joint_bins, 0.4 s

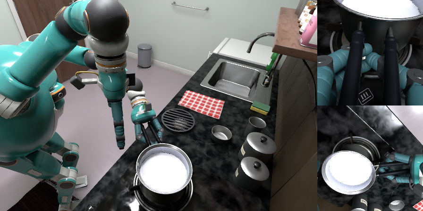R joints 153 19 98 85 50 102 14, 400 -460 350, 0 0 -100, 0 100 0, 126, tips 0 -75 146, 12 74 147, -12 74 147. L joints 119 -6 -72 37 -69 33 -114, 511 -421 173, 15 -86 -49, -98 -18 2, 0, tips 0 3 141, 12 -6 144, -12 -5 144. Torso joints 423. Camera 392 -801 670, 25 74 -63, 96 -26 7

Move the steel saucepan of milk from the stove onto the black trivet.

128 128 128 128 128 128 128 255 128 128 128 128 128 128 128 128 128 135 131 132 128 130 133 131 0 128 121 124 128 135 125 128 134 125 128
